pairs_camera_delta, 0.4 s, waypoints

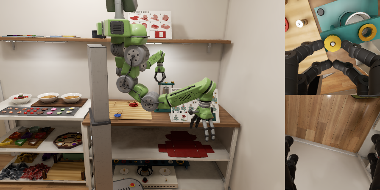R 318 199 1068, -2 95 30, -32 -29 90, 126, tips 18 -74 147, 18 74 147, -18 74 147, -18 -74 147. L 163 -131 1900, 0 95 32, 96 9 -27, 27, tips 19 21 146, 18 -21 146, -18 -7 142, -18 8 142. Base. Camera 1522, 1 -95 -30

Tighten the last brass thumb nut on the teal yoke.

R: position x=+0 y=+0 z=+1 | L: position x=+12 y=+4 z=+3 rotation rx=-0.1 ry=-35.3 rz=-11.9 grip=+10 thumb thumb_x=-1 thumb_y=+5 thumb_z=+0 index index_x=+0 index_y=-5 index_z=+0 middle middle_x=+0 middle_y=-17 middle_z=+4 ring ring_x=+0 ring_y=+17 ring_z=+4 | base forward=+0 left=+0 turn_left=+0.0
